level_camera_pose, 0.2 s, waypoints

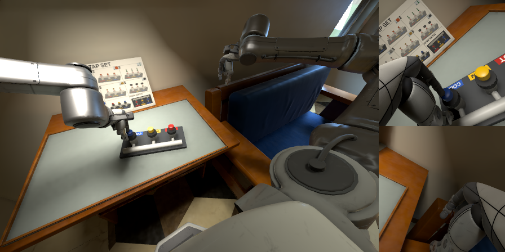R 168 276 602, 0 100 0, -24 0 97, 29, tips 14 20 134, 17 82 135, 7 47 80, -11 43 71. L -255 380 346, 0 100 2, 27 2 -96, 18, tips 14 -26 134, 16 -73 135, 7 -46 79, -11 -44 71. Base. Camera 504, 0 70 71, 100 0 0
R542569401500600500476500597029t500500500i500500500m500500500r500500500 L436595336500600502527502404018t500500500i500500500m500500500r500500500 B500500500

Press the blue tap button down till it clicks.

Rt500499500r500500499 L436598336500600500527500404019i500498501m500500501
